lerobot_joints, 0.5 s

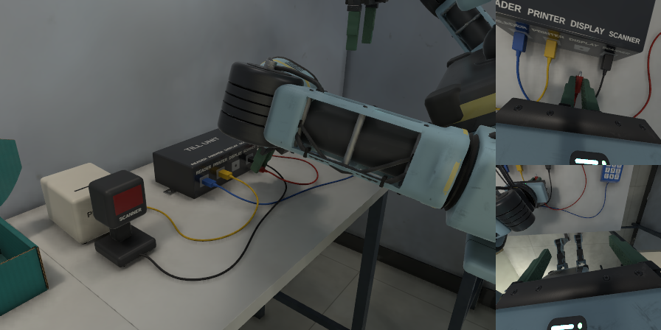R joints 162 41 -89 104 -51 108 -109, 391 -182 334, 0 0 -100, 0 -100 0, 110. L joints 131 5 -104 89 76 -71 78, 563 -58 54, 42 -7 -90, -18 -98 -1, 13. Torso joints 366. Camera 168 697 443, 45 -79 -41, -87 -49 0
{"right_j1.pos": 162.0, "right_j2.pos": 40.5, "right_j3.pos": -89.0, "right_j4.pos": 104.4, "right_j5.pos": -50.7, "right_j6.pos": 107.8, "right_j7.pos": -109.4, "right_grip.pos": 100, "left_j1.pos": 130.5, "left_j2.pos": 4.7, "left_j3.pos": -103.5, "left_j4.pos": 88.6, "left_j5.pos": 75.6, "left_j6.pos": -71.3, "left_j7.pos": 77.7, "left_grip.pos": 12, "t1.pos": 366.0}

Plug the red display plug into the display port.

{"right_j1.pos": 161.9, "right_j2.pos": 40.5, "right_j3.pos": -89.0, "right_j4.pos": 104.4, "right_j5.pos": -50.7, "right_j6.pos": 107.8, "right_j7.pos": -109.4, "right_grip.pos": 100, "left_j1.pos": 128.3, "left_j2.pos": 3.3, "left_j3.pos": -103.5, "left_j4.pos": 81.3, "left_j5.pos": 75.5, "left_j6.pos": -69.7, "left_j7.pos": 72.3, "left_grip.pos": 0, "t1.pos": 365.6}
